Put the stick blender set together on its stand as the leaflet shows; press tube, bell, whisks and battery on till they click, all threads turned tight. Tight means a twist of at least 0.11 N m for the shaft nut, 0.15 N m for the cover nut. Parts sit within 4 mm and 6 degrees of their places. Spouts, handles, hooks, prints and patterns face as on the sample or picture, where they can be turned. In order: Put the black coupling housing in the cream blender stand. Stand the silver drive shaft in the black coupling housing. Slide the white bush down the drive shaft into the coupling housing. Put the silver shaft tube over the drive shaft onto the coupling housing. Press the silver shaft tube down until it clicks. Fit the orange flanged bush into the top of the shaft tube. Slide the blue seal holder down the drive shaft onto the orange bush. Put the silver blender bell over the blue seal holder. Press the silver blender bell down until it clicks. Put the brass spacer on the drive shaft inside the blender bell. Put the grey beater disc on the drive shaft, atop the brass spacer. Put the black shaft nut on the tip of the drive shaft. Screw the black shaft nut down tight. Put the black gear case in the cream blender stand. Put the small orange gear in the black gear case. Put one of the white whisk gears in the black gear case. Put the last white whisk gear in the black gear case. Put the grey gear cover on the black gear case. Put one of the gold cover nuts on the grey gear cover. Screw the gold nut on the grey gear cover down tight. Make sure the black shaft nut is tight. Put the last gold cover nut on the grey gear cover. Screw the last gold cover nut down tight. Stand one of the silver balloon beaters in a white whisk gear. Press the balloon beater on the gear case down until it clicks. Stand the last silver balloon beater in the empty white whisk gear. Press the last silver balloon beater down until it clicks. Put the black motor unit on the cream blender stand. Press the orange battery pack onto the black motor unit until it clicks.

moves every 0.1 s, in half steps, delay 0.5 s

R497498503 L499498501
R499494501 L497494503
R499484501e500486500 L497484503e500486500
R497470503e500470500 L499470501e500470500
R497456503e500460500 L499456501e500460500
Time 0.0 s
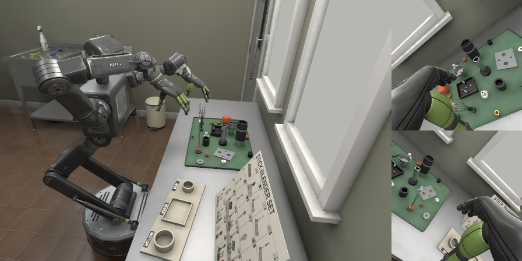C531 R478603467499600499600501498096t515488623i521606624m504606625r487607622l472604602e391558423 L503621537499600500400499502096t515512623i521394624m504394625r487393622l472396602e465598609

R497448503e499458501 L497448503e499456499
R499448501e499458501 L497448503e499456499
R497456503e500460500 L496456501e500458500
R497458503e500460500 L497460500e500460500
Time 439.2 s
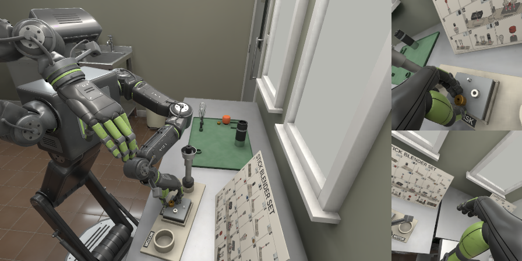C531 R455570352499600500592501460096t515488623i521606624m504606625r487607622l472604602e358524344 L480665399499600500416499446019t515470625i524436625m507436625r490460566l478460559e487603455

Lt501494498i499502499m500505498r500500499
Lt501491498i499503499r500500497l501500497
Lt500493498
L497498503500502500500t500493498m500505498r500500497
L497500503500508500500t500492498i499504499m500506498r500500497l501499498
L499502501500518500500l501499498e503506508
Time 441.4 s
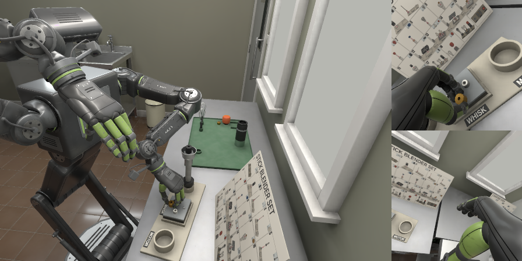C531 R455570352499600500592501460096t515488623i521606624m504606625r487607622l472604602e358524344 L480666401499600501410499545012t519468624i523437626m505445623r490458556l478459551e496594475

L494498494499502501500
L494498494499510501500
L496498496499520501500
L496498496499532501500e506484520
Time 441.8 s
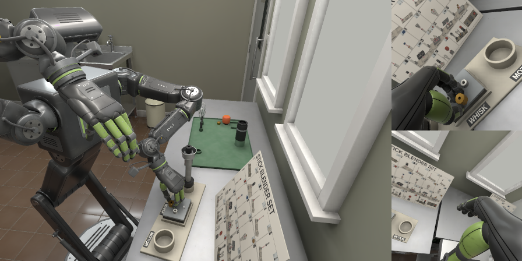C531 R455570352499600500592501460096t515488623i521606624m504606625r487607622l472604602e358524344 L480665401499600500413499550010t512466624i524438626m506445623r490457556l478459551e497594476

L494498494499540501500m501497502
L493498496499546501500
L493498496499548499500t500487496i499510497m501495503
L490500496500548500500t503490497i499513496m500497501e504478521
L490498499499546501500t504491498i499511497m500504498e503472517
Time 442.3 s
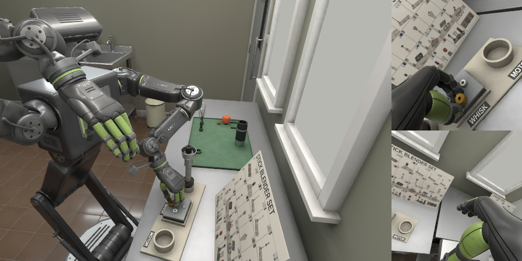C531 R455570352499600500592501460096t515488623i521606624m504606625r487607622l472604602e357524344 L480665400499600500418499558010t513467624i523438626m505447623r489457556l478459551e498592479

L492498500499536501500t504490497i499513496m500505497e503480517
L494498500499524501500
L492500500499514501500t504488497i498511496
L492500500
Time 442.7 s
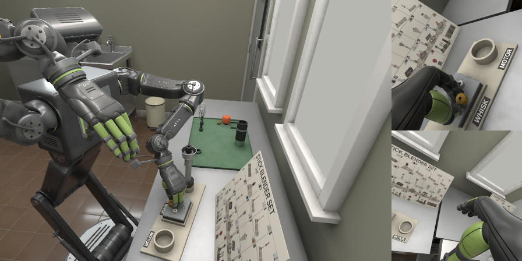C531 R455570352499600500592501460096t515488623i521606624m504606625r487607622l472604602e357524344 L481665400500600500441500581010t511466623i523438626m506443625r489457556l478459551e499588485

Lm500502499
hold
Lt503490497i499508497m500501499
L492496500t501497499i500503499m500501500
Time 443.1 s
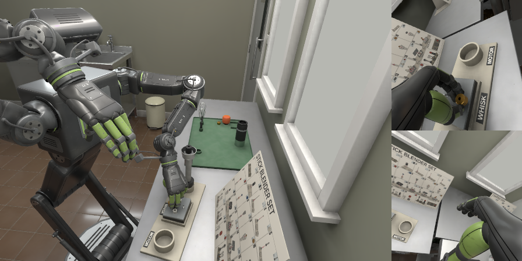C531 R455569352499600500592501460096t515488623i521606624m504606625r487607622l472604602e357524344 L480665400499600500460500592010t513467624i524439626m506445624r489457556l478459551e499585487

L492494500501502501500t500501500i500499500m500499500
Lt500503500i500497500m500497500
Lt500505500i500495500m500494500
Lt501506500i500494500m500488501r500502504l500501502
Lt502503500i500497500m500487501r500501503l501502505
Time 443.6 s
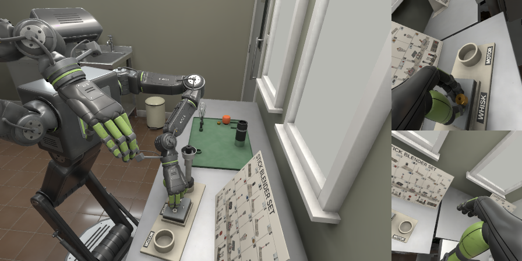C531 R455570352499600500592501460096t515488623i521606624m504606625r487607622l472604602e357524344 L480665400499600499461500592011t513467624i524438625m506445624r489457556l478459551e499585488

Lm500490501r500502507l500501504
Lm500497501r500501504
L501492504m500500501r500500504l500500502
L501486501r500500502
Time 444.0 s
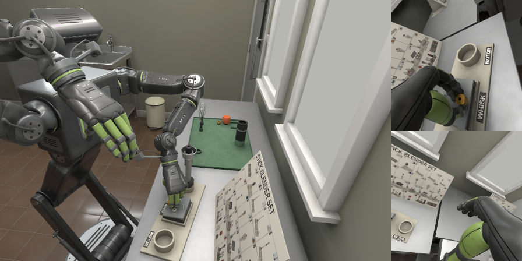C531 R455570352499600500592501460096t515488623i521606624m504606625r487607622l472604602e357524344 L480665400499600500462499592019t513472624i524434625m506441624r490457556l478459551e499584487

L500480500m500502500r500500502l501500502
L499480501r500500502
L499486504r500500502l501500502
hold
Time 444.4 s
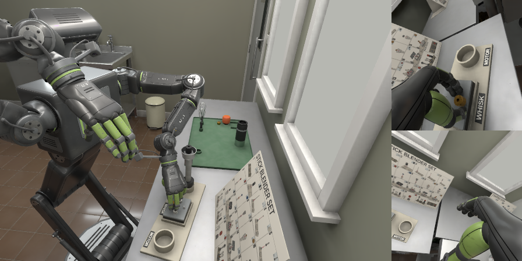C531 R455570352499600500592501460096t515488623i521606624m504606625r487607622l472604602e357524344 L479665400499600500462499593027t515474624i524432625m506431625r490459562l478460556e499584487

Lr500501501
Ll500501501
L499498501500498500500
L499498501500488500500
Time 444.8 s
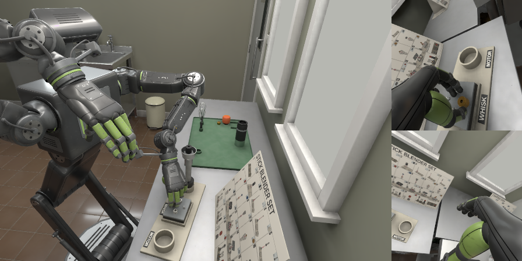C531 R455570352499600500592501460096t515488623i521606624m504606625r487607622l472604602e357524344 L479661400499600500462499593026t515474624i524432625m506433625r490459565l478460558e499581488

L499498501499474501500
L499498501500452500500e497520475
L499498501500436500500
L499498501499428499500e493524451
L499498501499428499500
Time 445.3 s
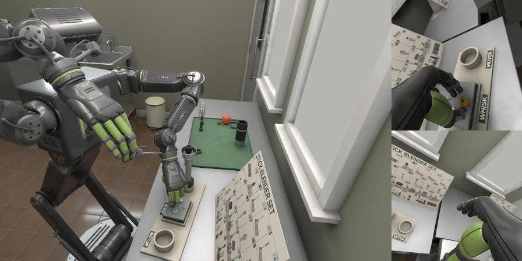C531 R455570352499600500592501460096t515488623i521606624m504606625r487607622l472604602e357524344 L479661400499600500460499592026t515474624i524432625m506433625r490460566l478461560e499582487

L499498501500428500500
L499498501501426501500e481524439
L500498503501428499500
L500498503501428499500
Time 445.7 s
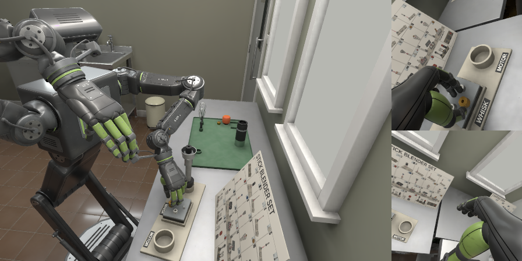C531 R455570352499600500592501460096t515488623i521606624m504606625r487607622l472604602e357524344 L479661400498600500429499570026t515474624i524432625m506433625r490460566l478461560e498587480

L499500501500428500500e474532449
L499498501500430500500e476514451
L500498503500446500500
L500500503500464500500
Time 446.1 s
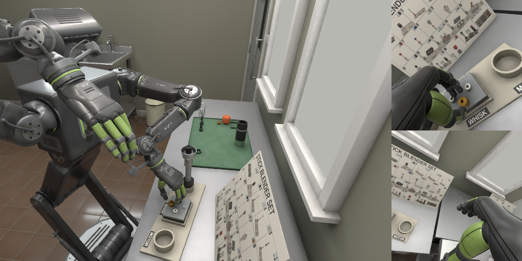C531 R455569352499600500592501460096t515488623i521606624m504606625r487607622l472604602e358524344 L480661399498600499402498522026t515474624i524432625m506433625r490460566l478461560e494593467

L497506503500484500500
L500514503
L500516503500500500500
L499514501
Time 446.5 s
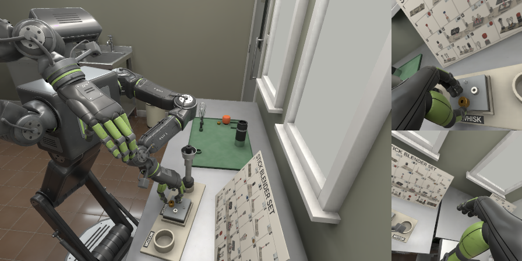C531 R455570352499600500592501460096t515488623i521606624m504606625r487607622l472604602e358524344 L480661399499600499405499470026t515474624i524432625m506433625r490460566l478461560e490597458

L499508501
hold
hold
Lt500496500i500505500m500505500
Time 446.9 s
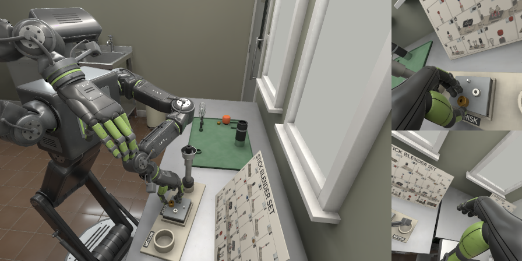C531 R455570352499600500592501460096t515488623i521606624m504606625r487607622l472604602e358524344 L480663399499600500409499459026t515474624i524432625m506433625r490460566l478461560e488600457

hold
Li500506500m500505500
Lt500497501i500506500m500505500
Lt500501500i500506500m500505500
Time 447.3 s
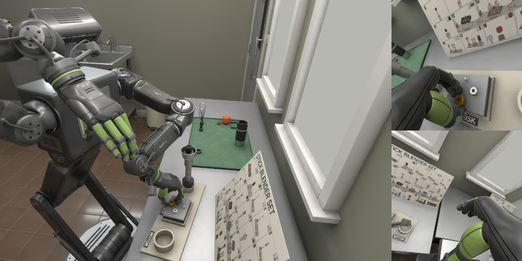C531 R455570352499600500592501460096t515488623i521606624m504606625r487607622l472604602e358524344 L480665399499600500409499459026t515474624i524432625m506433625r490460566l478461560e488601457

Lt501498499i500502499m500502499
Lt501489497i499504498m500504497r500500498l501499498
Lt502481494i498507497m500507496r500500497
Lt502480494i498509497m500509496l501500497
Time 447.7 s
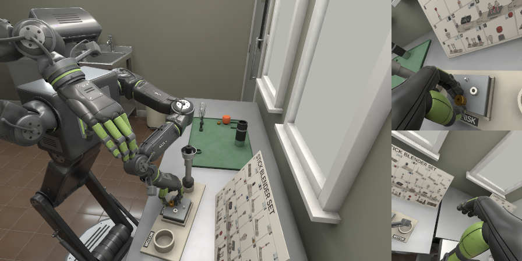C531 R455570352499600500592501460096t515488623i521606624m504606625r487607622l472604602e358524344 L480665399499600500409499459018t515471624i524438626m506438626r490460566l478461560e488601457

L499498501500508500500i498510497m499510496r500500497l501500497
L499500501500518500500m499510496r500500497e506488506
L499500501499534499500r500500497l500500498
L499500501499548499500t501482494r500500497l500500498
L499500501500554500500
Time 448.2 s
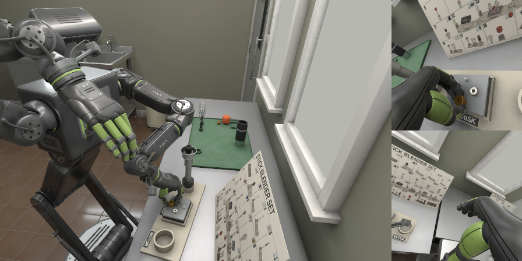C531 R455570352499600500592501460096t515488623i521606624m504606625r487607622l472604602e358524344 L480665399499600500409498459014t515469624i524440625m506439625r490460564l479460558e488601457

L499500499500554500500i498511496m500508497r500499497l500499498e517474528
L499500499500556500500
L497498497500556500500t495483494i498512496m501506497r500499498l500499498
L497498497499556501500
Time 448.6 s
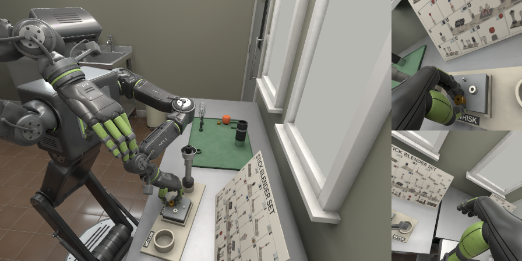C531 R455570352499600500592501460096t515488623i521606624m504606625r487607622l472604602e358524344 L480665399499600499403499477014t516469624i523439626m506441625r490460561l479461555e491598460

L496498496499556501500t491484494m501504498r500499499l500499499e516476541
L494498494499556501500
L493498493497556500500t487484494i499513495m501502499r500499499l500499499
L491498494497558500500e510478538
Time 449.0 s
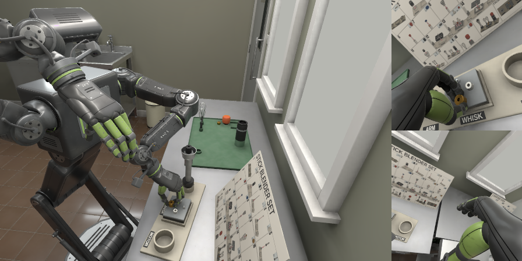C531 R455569352499600500592501460096t515488623i521606624m504606625r487607622l472604602e358524344 L480665400499600500402499518011t521467624i523439626m505443624r490459558l478460553e494593467

L491498494499558501500t484484494m501500500r499499499e507474533
L491498494499560501500e507476535
L490498496499558501500e504476530
L490498496499544501500t484484494m501497501r500499500
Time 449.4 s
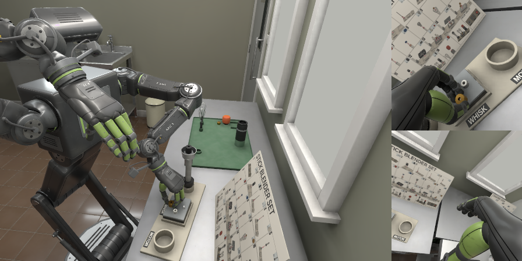C531 R455570352499600500592501460096t515488623i521606624m504606625r487607622l472604602e358524344 L480665400499600501416499555009t525466623i523438626m505446623r490458557l478459551e497588476

L487498496499528501500
L487498496500516503500i497517495m501497502
Lt504487496i497515495m501502500
Lt505487496
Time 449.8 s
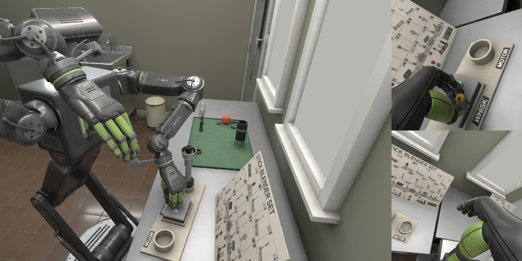C531 R455569352499600500592501460096t515488623i521606624m504606625r487607622l472604602e357524344 L480665400499600500446499584010t523467623i524437626m505447623r490458556l478458551e499582484

Lt506486496
Lt504489497i498510497m500501500
L493500501t501496499i499504499
L496498501t499501500i500499500m500499500
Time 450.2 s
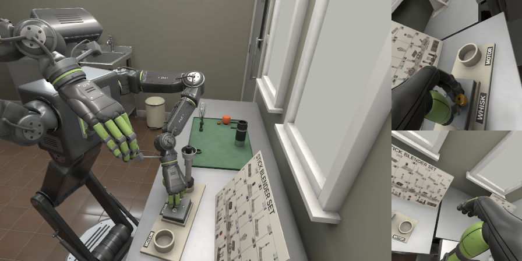C531 R455570352499600500592501460096t515488623i521606624m504606625r487607622l472604602e357524344 L480665400499600500461499592007t507464622i525440626m506445624r490457556l478458551e499580485

L496498501t499503500i500497500m500497500
Lt500504500i500495500m500494500
Lt504508501i499494500m500488501r500502503l501502504
Lt506506501m500488500r500501503l500501503
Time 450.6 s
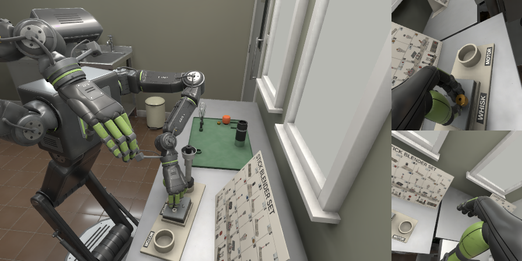C531 R455570352499600500592501460096t515488623i521606624m504606625r487607622l472604602e357524344 L480665400499600500462500592008t508465623i525439626m506445624r490457556l478458551e499580485

Lt506503501i499498499m500490500r500502506l501502506
Lm500497501l500501503
L500492503t502500501i500501500m500500501l500500503
L500484503m500501501r500500502l500500502
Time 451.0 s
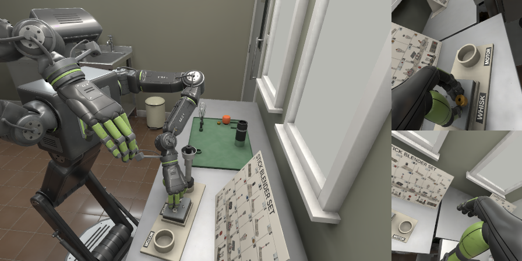C531 R455570352499600500592501460096t515488623i521606624m504606625r487607622l472604602e357524344 L479665400498600500462499593019t508470623i525434626m506438625r490457557l478459551e499580485

L500480503t501500500m500502500r500500502
L499480501r500500502
L499486501r500500502l501500501
Ll501500501
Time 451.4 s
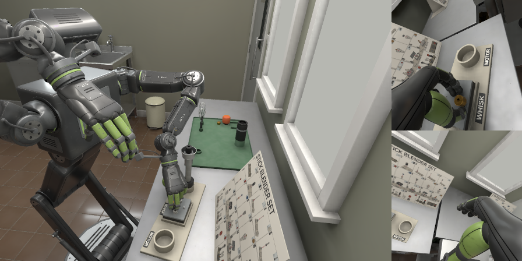C531 R455570352499600500592501460096t515488623i521606624m504606625r487607622l472604602e357524344 L479664400498600500462499592027t514474624i524432625m506431625r490459562l478460557e499580485

hold
hold
L500498503499488499500
L500498503500472497500
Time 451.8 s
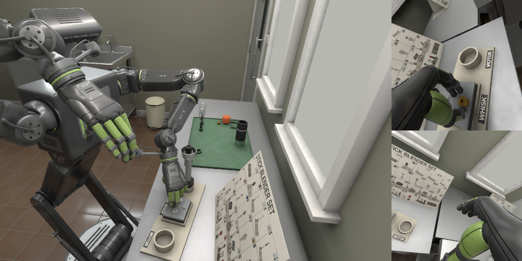C531 R455570352499600500592501460096t515488623i521606624m504606625r487607622l472604602e357524344 L479661400498600500462499592026t515473624i524433626m506433625r490459565l478461558e499577486

L499498504500450500500e499520476
L499498501500432500500
L499498501500424500500e493528445
L497500500500424500500
L499498501499424499500e481524434
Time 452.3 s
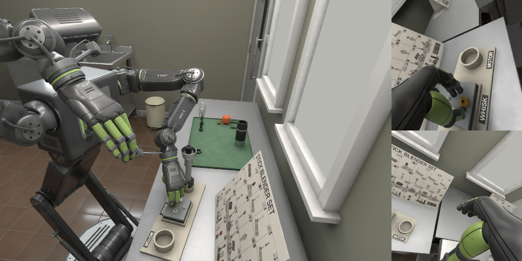C531 R455570352499600500592501460096t515488623i521606624m504606625r487607622l472604602e357524344 L480661400499600500456500590026t515473624i524433626m506433625r490459565l479461559e499579485

L499498501500426497500
L499498501501442499500
L499500504500464500500
L500506503500482500500
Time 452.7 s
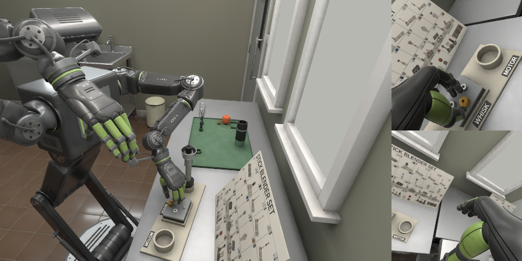C531 R455570352499600500592501460096t515488623i521606624m504606625r487607622l472604602e357524344 L480661400498600500418499557026t515473624i524433626m506433625r490459565l479461559e497585475

L500514503
L500518503
L500514503
L499508501
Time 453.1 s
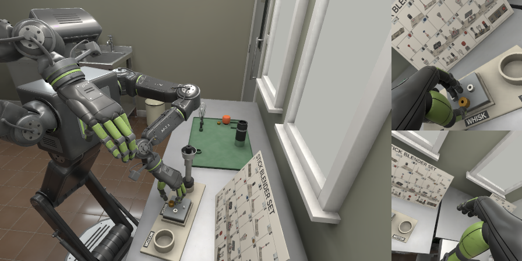C531 R455570352499600500592501460096t515488623i521606624m504606625r487607622l472604602e358524344 L480661399499600500401499513026t515473624i524433626m506433625r490459565l479461559e494590465

hold
hold
Lt500496500i500506500m500505500
hold
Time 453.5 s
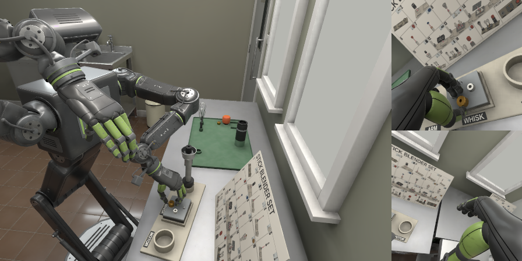C531 R455570352499600500592501460096t515488623i521606624m504606625r487607622l472604602e358524344 L480664400499600500400499508026t515473624i524433626m506433625r490459565l479461559e493592464

Lt500496500i500506499m500505500
Lt500496500i500507499m500505500
Lt500501500i500501500m500505500
Lm500502500
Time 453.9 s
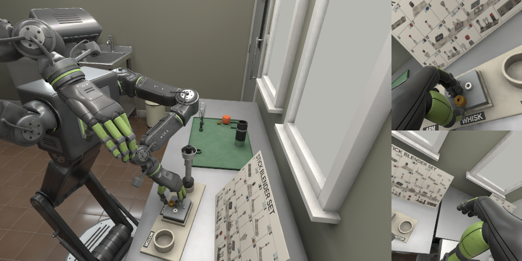C531 R455570352499600500592501460096t515488623i521606624m504606625r487607622l472604602e358524344 L480665400499600500400499508025t515473624i524433626m506433625r490459565l479461559e493593464

Lt501487497i498506498m500505498r500500499
Lt502477493i498511496m500509495r500500497l500500497
L497498503500502500500t502479493
L499500501500516500500t503478492i498512496m499511495r500500497l501500497e503490506
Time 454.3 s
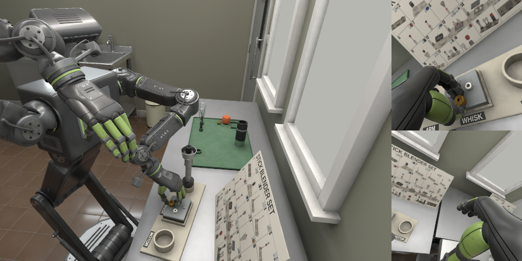C531 R455570352499600500592501460096t515488623i521606624m504606625r487607622l472604602e358524344 L480665400499600500400499508016t515470625i524439626m506439626r490459565l479461559e493593464

L499504499500530500500r500500497l501499498
L499504499500536500500t502477491i497512495m499511494l501499498
L497502497499538501500t502474490i497513495m500512494r500500497l500500498
L496502496499538501500t501471487i497515493m500513493l500500498
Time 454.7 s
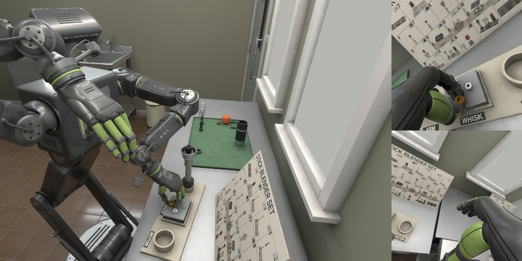C531 R455570352499600500592501460096t515488623i521606624m504606625r487607622l472604602e358524344 L480665400499600500400499508013t515468624i524440625m507440625r490459563l479461557e493593464

L494502494499538501500t500470486i497516493m500513493r500499497l500500498e506484517
L493502493499538501500i497517493l500499498
L491500492500536500500t497471487r500499498
L491500492499524501500
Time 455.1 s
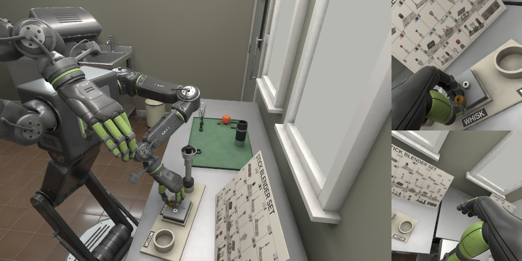C531 R455569352499600500592501460096t515488623i521606624m504606625r487607622l472604602e358524344 L480665400499600500405499532012t517468624i524440625m505441624r490459560l479460554e495590469

Lt494471487m501511494r500499499l500499499
hold
Lt492471487m501510495r499499499
L490500490497506500500
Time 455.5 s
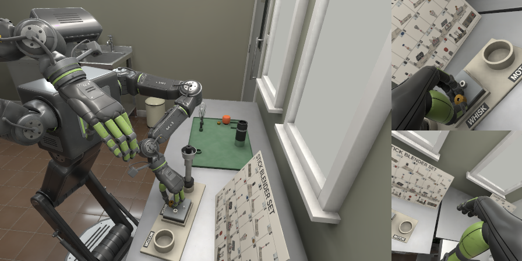C531 R455569352499600500592501460096t515488623i521606624m504606625r487607622l472604602e358524344 L480665400499600501417499556010t521466623i524440625m504443624r490459557l478459552e497586473

L489500492499518501500
L489500492499532501500t490471487
L489500492499538501500
L487500493499540501500e503484517
L487500493499540501500t486472486i497519492
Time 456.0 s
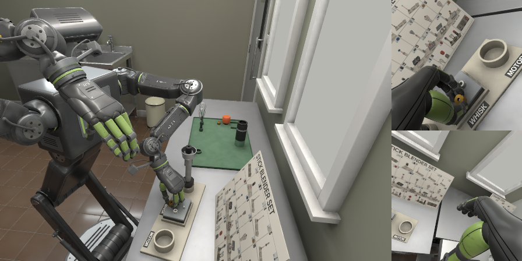C531 R455569352499600500592501460096t515488623i521606624m504606625r487607622l472604602e358524344 L480665400499600500419499559010t521467623i524440625m504443624r490458556l478458551e497586475

L486500494499540501500
L486500494499542501500
L486500494499540501500
L484498493499526501500i497522491m502507496
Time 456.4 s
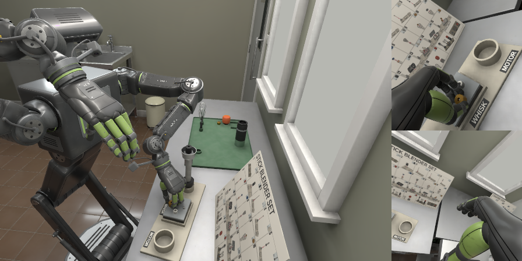C531 R455569353499600500592501460096t515488623i521606624m504606625r487607622l472604602e358524344 L480665400500600501432499574009t523466623i524439625m504445623r489457556l478458551e498583479

L484498493
hold
Li494519493
L484498493t488481492i495514495m501505497
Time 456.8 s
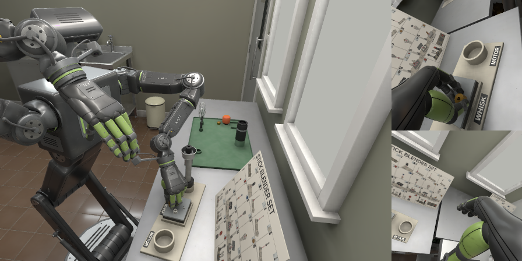C531 R455569352499600500592501460096t515488623i521606624m504606625r487607622l472604602e357524344 L480666400500600500455500589007t526463622i524437626m504446623r489457556l478458551e499580483

L490494496499504504500t494494498i499505498m501502499
L494492497t500501500i501500500m500499500
L496492499t499503500i501498499m500497500
Lt498505500i500496499m499494500
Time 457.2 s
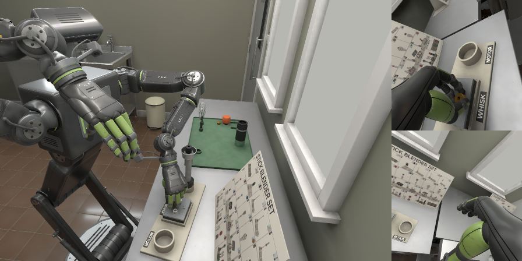C531 R455569352499600500592501460096t515488623i521606624m504606625r487607622l472604602e357524344 L480666400501600500460500592005t528463622i527439625m504446623r489457556l478458551e499580484

Lt492509502i499495500m500488502r500500503l501502502
Lt488509502i498496500m501488501r500501504l500501503
Lt490505502i497499501m503490502r500502507l501502506
Li498500500m502497501r500501504l500501504
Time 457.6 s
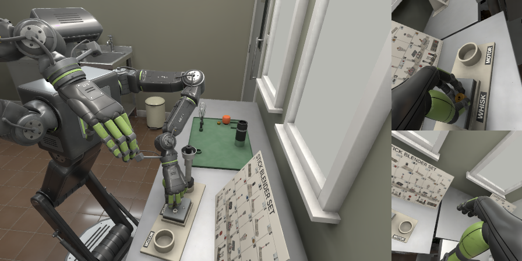C531 R455570352499600500592501460096t515488623i521606624m504606625r487607622l472604602e357524344 L480665400499600500461499592009t530465622i527437626m504446623r489457556l478458551e499579484

L501492501t497500501m501501501r500499503
L500486503r500500502l500500502
L499480501e499476499
L499478501r500500502l501500502e497476497
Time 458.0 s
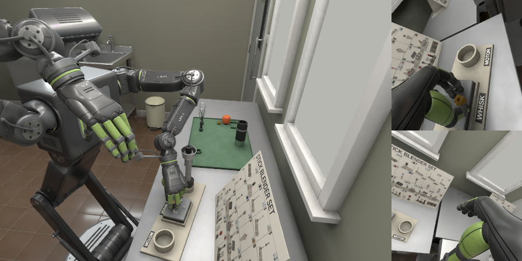C531 R455570352499600500592501460096t515488623i521606624m504606625r487607622l472604602e357524344 L479665400499600500462500592027t518474624i525432625m505432625r490459560l478460554e499579484

L497486503r500500502
Ll501500501
Lr500501501
hold
